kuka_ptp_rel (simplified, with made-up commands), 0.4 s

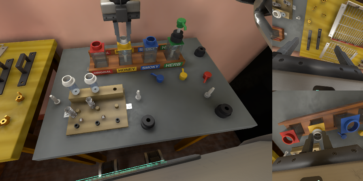R joints 102 13 -100 68 104 -87 57, 525 -51 942, 0 0 -100, -5 -100 0, 26. L joints -24 127 36 89 123 -97 20, 412 372 1106, 0 0 -100, 0 100 0, 110. Torso joints 350. Base. Head -11 56. Camera 109 -14 1211, 55 -11 -83, -20 -98 0

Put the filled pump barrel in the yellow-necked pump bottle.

R: PTP_REL {A1 0.00, A2 0.03, A3 0.03, A4 0.07, A5 -0.03, A6 0.05, A7 0.04}
R: GRIP(41.5)
